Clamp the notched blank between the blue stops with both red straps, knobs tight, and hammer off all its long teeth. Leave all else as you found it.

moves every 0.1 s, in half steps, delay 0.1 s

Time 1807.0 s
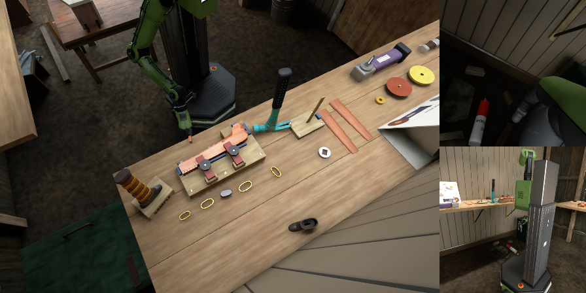C565 R456792413500600500524500403039t515510625i515584626m506543574r490540566e398721484

R500546500e502542502
R500552500e504546502
R502552500e504546502
R502544500e500544500
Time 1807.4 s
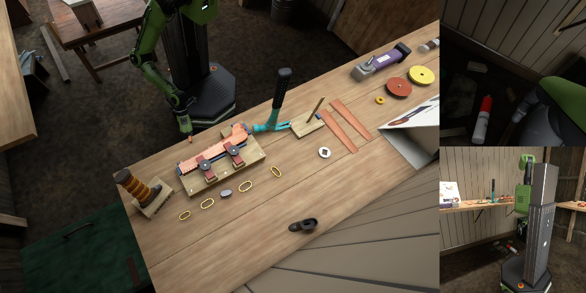C565 R456803413500600500524500403039t515510625i515584626m506543574r490540566e399732485

R500542500e500542500
R500542500e500542500
R500544502e500542500
R500544500e500544500
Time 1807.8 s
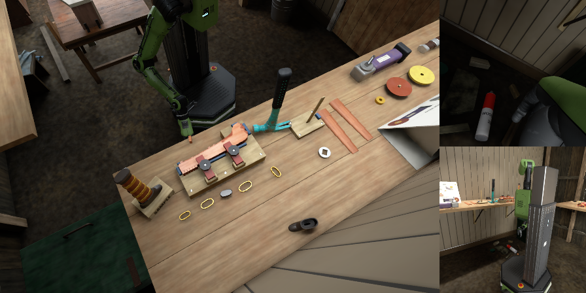C565 R456812413500600500524500403039t515510625i515584626m506543574r490540566e399741485

R500544500e500544500
R500544500e500544500
R500542500e498544500
R500544500e500544500
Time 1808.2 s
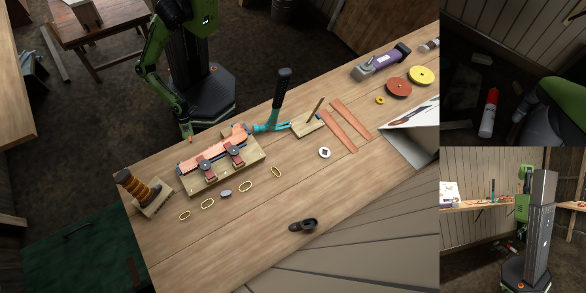C565 R456822412500600500524500403039t515510625i515584626m506543574r490540566e399750485

R500544500e500544500
R502544500e500544500
R500546500e500546500
R500546500e500544500
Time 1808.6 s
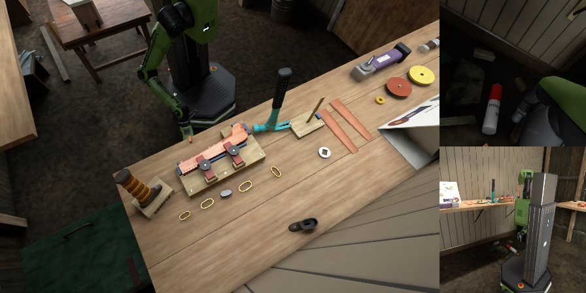C565 R456831412500600500524500403039t515510625i515584626m506543574r490540566e399760485

R500542502e500542500
R500540502e498542500
R500544500e500544500
R500548500e502546500
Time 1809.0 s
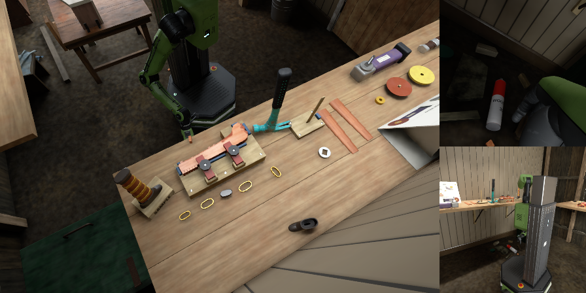C565 R456840413500600500524500403039t515510625i515584626m506543574r490540566e399769485

R502544500e500544500
R500544500e500544500
R500544500e500544500
R500546500e500544500
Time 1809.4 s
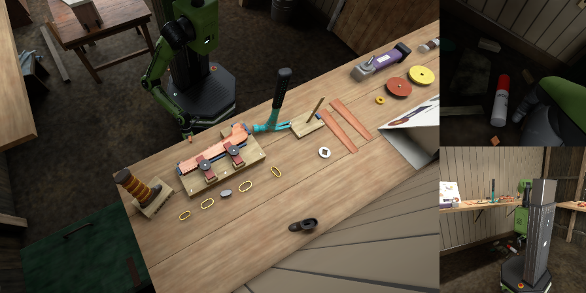C565 R456849413500600500524500403039t515510625i515584626m506543574r490540566e399776485

R500546500e500544500
R500544500e500544500
R500542500e500544500
R500542500e498542500
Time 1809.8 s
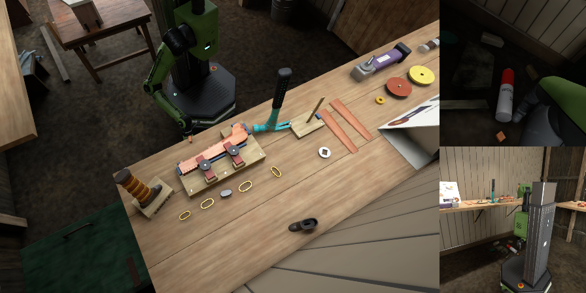C565 R456858413500600500524500403039t515510625i515584626m506543574r490540566e399786485

R500544500e500542500
R500544500e500542500
R502542500e500542500
R500542500e500542500
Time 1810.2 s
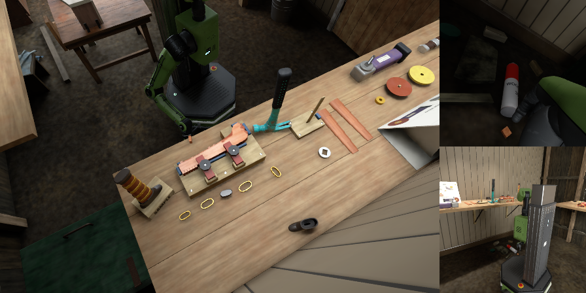C565 R456868412500600500524500403039t515510625i515584626m506543574r490540566e399797485

R500540500e500542500
R500542500e500542500
R500540500e498542500
R500536500e496540500
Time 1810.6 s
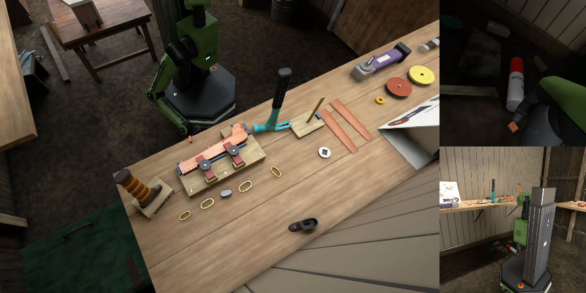C565 R456877412500600500524500403039t515510625i515584626m506543574r490540566e399806485

R500528500e494536499
R500522500e496526500
R500516500e498516500
Re500508500
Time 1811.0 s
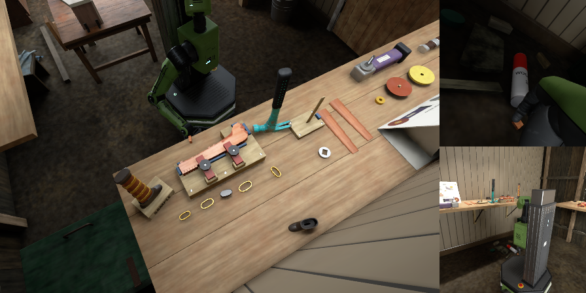C565 R456882413500600500524500403039t515510625i515584626m506543574r490540566e398811484

hold
hold
hold
R498524500501506492500t500503500i500496500
R494548499502514482500
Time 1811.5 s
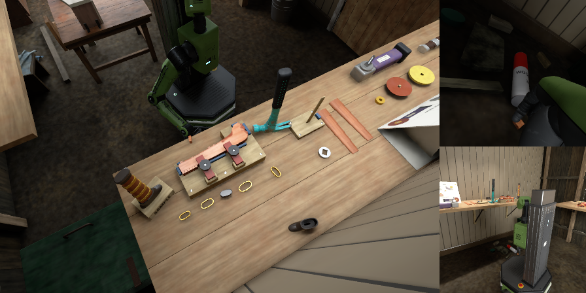C565 R456884412502600500522500403038t515510625i515583626m506543574r490540566e398812485

R492564503503518474500t500503500i500496500
R489566505503520472500t500503500i500496500
R489560507505520474500t500503500
R491548509504516478500t500504500
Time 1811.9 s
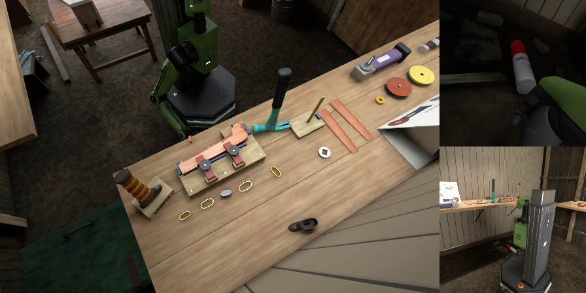C565 R455897414520598501509500400031t515514625i515578626m506543574r490540566e401814487

R493528505501510488500t500501499i500497499
Rt500503499i500494499m500500498r500500498
R500500500500500500500t500501500i499500500m500500501r500500501
Ri500502500m500500501r500500501
